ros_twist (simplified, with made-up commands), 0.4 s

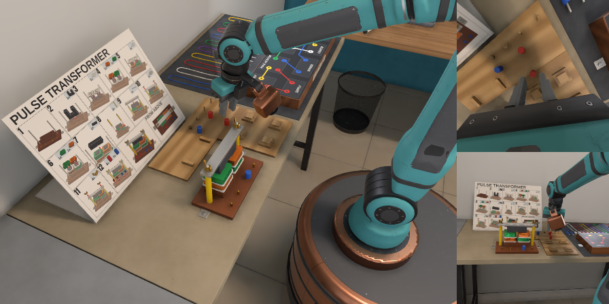R 516 -204 60, 11 -13 -99, -78 -62 0, 27. Camera 575 638 726, -5 -71 -70, -100 8 0

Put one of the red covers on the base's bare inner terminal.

twist: {linear: {x: 0.000, y: 0.000, z: -0.011}, angular: {x: 0.00, y: 0.00, z: 0.00}}
gripper: {position: 0.027}
